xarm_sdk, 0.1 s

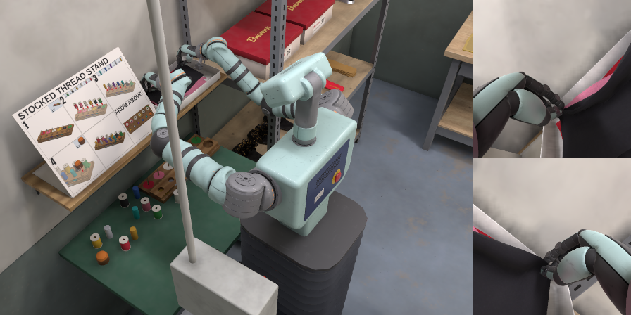R 697 -220 470, 47 9 -88, 88 -1 47, 0, tips 14 35 103, 19 46 105, 4 47 104. L 676 -22 469, 47 2 -88, -88 -3 -47, 0, tips 13 -38 103, 21 -45 105, 3 -43 103. Base. Camera -491 890 1544, 45 -54 -71, -78 -62 -2
right.set_servo_cartesian([696.5, -219.6, 470.4, 152.0, -4.9, 92.0])
right.set_gripper_position(0)
right.move_thumb(13.9, 34.6, 103.3)
right.move_index(19.5, 45.7, 105.4)
right.move_middle(3.6, 47.2, 104.4)
left.set_servo_cartesian([676.1, -22.2, 468.8, -152.2, -0.1, -87.8])
left.set_gripper_position(0)
left.move_thumb(13.3, -38.5, 102.5)
left.move_index(20.9, -44.6, 105.4)
left.move_middle(3.1, -43.4, 103.4)
base.move(0.0, 0.0, 0.0)

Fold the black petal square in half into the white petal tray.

right.set_servo_cartesian([700.6, -218.7, 462.5, 152.0, -4.9, 92.0])
right.move_thumb(15.0, 51.7, 95.4)
right.move_index(16.6, 31.0, 98.4)
right.move_middle(3.9, 42.0, 101.6)
left.set_servo_cartesian([679.5, -22.1, 462.1, -152.1, -0.1, -87.8])
left.move_thumb(15.4, -54.1, 94.9)
left.move_index(16.7, -30.8, 98.9)
left.move_middle(3.7, -40.0, 101.8)
base.move(0.2, 0.0, 0.0)
